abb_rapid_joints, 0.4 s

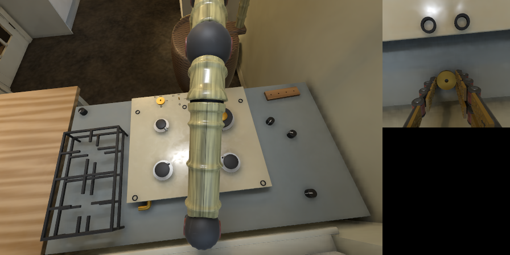R joints 14 60 17 40 0 62 -7, 823 -192 24, 0 0 -100, 13 99 0, 38. Torso joints 268. Base. Camera 781 -193 747, -42 5 -91, 18 98 -4
MoveAbsJ [13.7,60.1,17.0,40.3,0.2,62.2,-6.6], vmax, fine, tool0;
g_MoveTo 37.8;
Set_torso [268.2];
Set_base [0.0,0.0,0.0];

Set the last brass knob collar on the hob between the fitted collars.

MoveAbsJ [13.8,58.5,17.1,41.3,0.2,62.6,-6.7], vmax, fine, tool0;
g_MoveTo 30.2;
Set_base [0.1,0.0,0.0];
